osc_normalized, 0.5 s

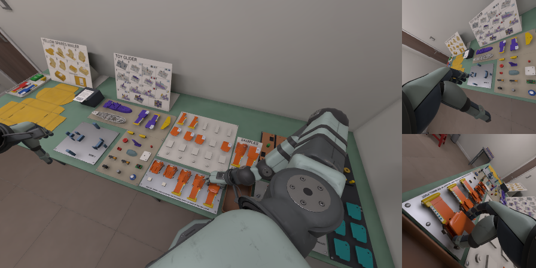R 264 -205 42, 2 4 -100, 76 64 4, 49, tips 13 7 104, 20 69 105, 5 69 105, -8 35 52. L 520 212 389, 0 0 -100, -100 0 0, 81, tips 13 10 103, 18 -89 104, 3 -89 105, -11 -90 102. Base. Head -31 54. Camera 116 -39 748, 50 -30 -81, -52 -85 0

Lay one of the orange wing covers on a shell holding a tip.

[0.002, -0.003, -0.064, 0.009, 0.014, -0.036, 0.15, 0.000, 0.000, 0.000, 0.000, 0.000, 0.000, 0.000, 0.000, 0.000, 0.000, 0.000, 0.000, 0.000, 0.000, 0.000, 0.000, 0.000, 0.000, -1.00, 0.000, 0.000, 0.000, 0.000, 0.000, 0.000, 0.000, 0.000, 0.000, 0.000, 0.000, 0.000, 0.000, 0.000, 0.000, 0.000, 0.000]
